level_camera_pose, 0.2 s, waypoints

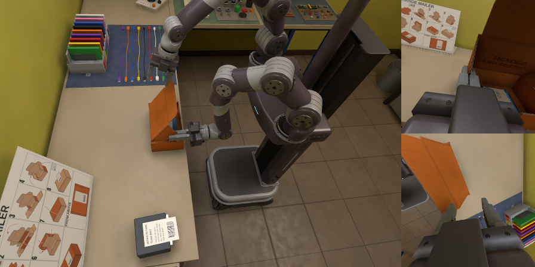R -103 688 708, -29 95 -9, -96 -28 3, 62. L -40 847 545, -99 5 -16, -16 -1 99, 6. Base. Camera 1709, 8 83 56, 100 -10 0
R474672427471595491404472503062 L490712386401505484484499599006 B500500500

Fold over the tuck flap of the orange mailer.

R474672422480598494403479487062 L490712386401505484484499599000
